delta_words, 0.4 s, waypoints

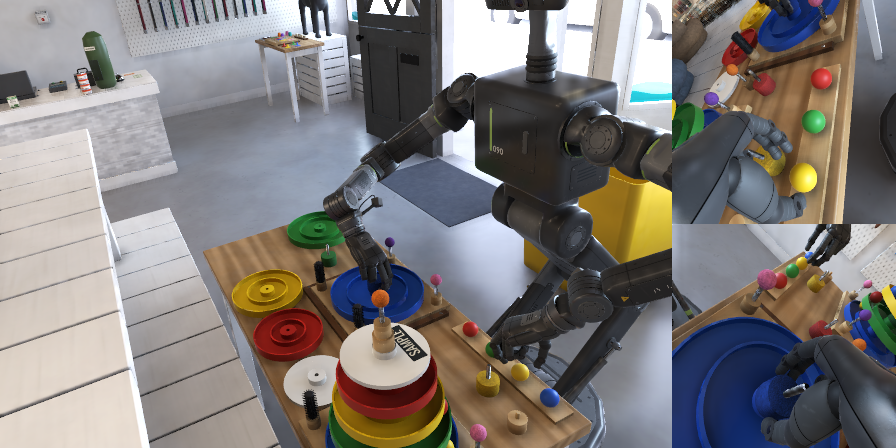R 24 782 1104, 0 100 0, 56 0 -83, 49, tips 15 15 125, 24 78 126, 6 79 126, -10 40 65, -22 39 59. L 299 784 793, 0 100 0, 90 0 -44, 47, tips 15 -16 124, 24 -77 126, 6 -78 125, -10 -40 66, -22 -39 60. Base. Camera 845, -5 48 88, 99 10 0

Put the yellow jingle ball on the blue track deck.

R right 0 ccw 1 close 8t500505500i499494500m500495500r500500500l501500500 L right 0 open 1t500500500i500499500m500500500r500500500l500500500 B500500500
